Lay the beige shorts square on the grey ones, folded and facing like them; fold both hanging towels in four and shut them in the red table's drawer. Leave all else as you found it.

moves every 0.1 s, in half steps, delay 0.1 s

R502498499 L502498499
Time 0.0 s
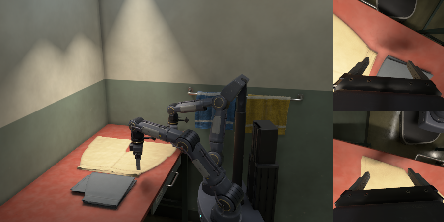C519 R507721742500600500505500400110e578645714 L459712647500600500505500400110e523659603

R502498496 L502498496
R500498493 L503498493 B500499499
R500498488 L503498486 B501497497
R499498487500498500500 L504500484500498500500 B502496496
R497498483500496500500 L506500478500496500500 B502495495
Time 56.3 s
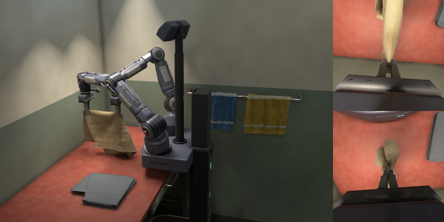C519 R421670733500600500472500404004e482582773 L368670748500600500472500404010e426606694

hold
hold
hold
hold
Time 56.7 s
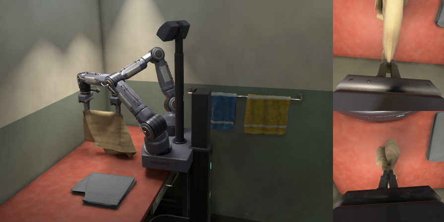C519 R421670733500600500472500404004e482582773 L368670748500600500472500404010e426606694

hold
hold
hold
hold
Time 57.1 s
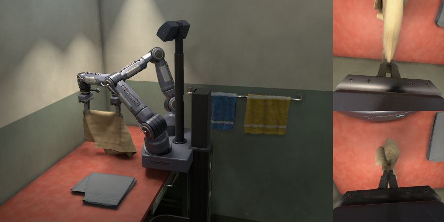C519 R421670733500600500472500404004e482582773 L368670748500600500472500404010e426606694

hold
hold
hold
hold
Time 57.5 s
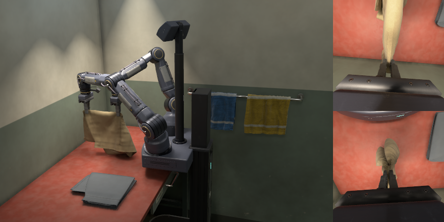C519 R421670733500600500472500404004e482582773 L368670748500600500472500404010e426606694

hold
hold
hold
hold
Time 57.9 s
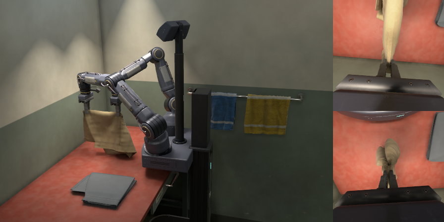C519 R421670733500600500472500404004e482582773 L368670748500600500472500404010e426606694

hold
hold
hold
hold
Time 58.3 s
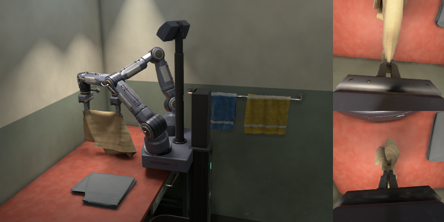C519 R421670733500600500472500404004e482582773 L368670748500600500472500404010e426606694

hold
hold
hold
hold
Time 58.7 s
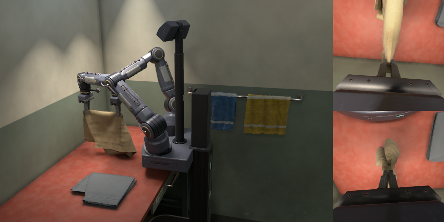C519 R421670733500600500472500404004e482582773 L368670748500600500472500404010e426606694

hold
hold
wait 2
B494499500
B482496500
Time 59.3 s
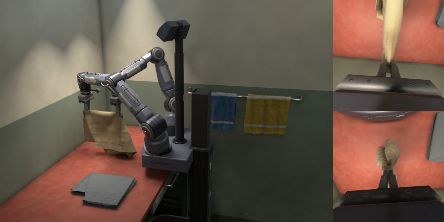C519 R421670733500600500472500404004e482582773 L368670748500600500472500404010e426606694

B467493501
B455490501
B446488501
B442487501
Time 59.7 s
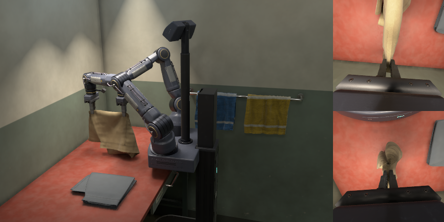C519 R437670732500600500472500404004e500582772 L384670747500600500472500404010e445606693

B442488502
B449489502
B458491501
B471494500
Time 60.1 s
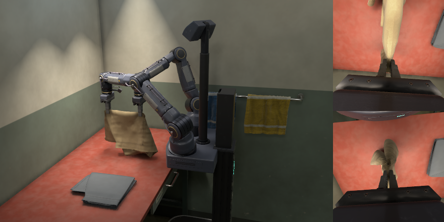C519 R460670730500600500473500404004e522582770 L407670745500600500473500404010e467607691

B487497500
hold
hold
hold
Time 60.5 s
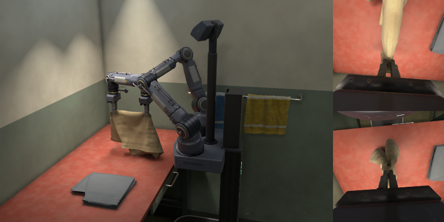C519 R465670730500600500473500404004e525582770 L412670744500600500473500404010e470607691

hold
hold
hold
hold
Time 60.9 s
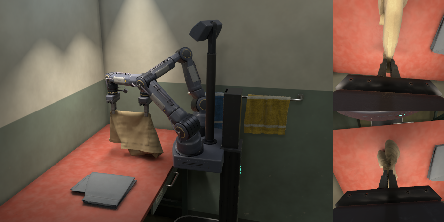C519 R465670730500600500473500404004e526582770 L413670744500600500473500404010e470606691

hold
hold
R510496508500494500500 L506496494500494500500
R518494519500486500500 L511494491500486500500
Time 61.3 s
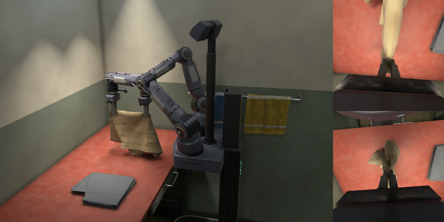C519 R465670730500600500473500404004e526582771 L413670744500600500473500404010e471606691

R526492531500476500500 L517492485500476500500
R531490540500470500500 L522492482500470500500
R530490543500468500500 L524492481500468500500
R530492543502468499500 L526492482500468500500
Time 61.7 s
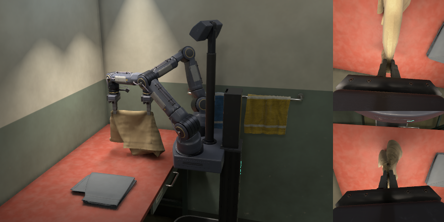C519 R471669737500600500491500400004e534581776 L416669741500600500492500400010e474601688

R527492542502468499500 L526492482500468500500
R525492541500468500500 L528492481500468500500
R522494541500468500500 L529494483500468500500
R519496540502468499500 L531496482500468500500
